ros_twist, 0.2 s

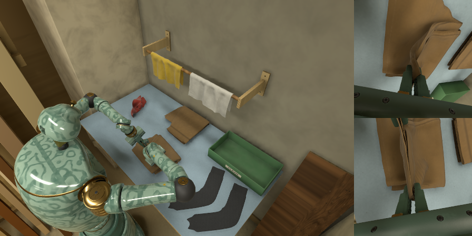R 431 -107 127, 32 28 -90, 94 -1 33, 8. L 438 32 126, 32 -30 -90, 94 0 33, 6. Base. Camera 31 -706 1158, 49 52 -70, 71 -70 -2

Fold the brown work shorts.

right_twist: {linear: {x: -0.082, y: 0.006, z: -0.068}, angular: {x: 0.00, y: 0.00, z: 0.00}}
right_gripper: {position: 0.005}
left_twist: {linear: {x: -0.074, y: 0.005, z: -0.065}, angular: {x: 0.03, y: 0.04, z: 0.00}}
left_gripper: {position: 0.004}
cmd_vel: {linear: {x: 0.000, y: 0.000}, angular: {z: 0.00}}
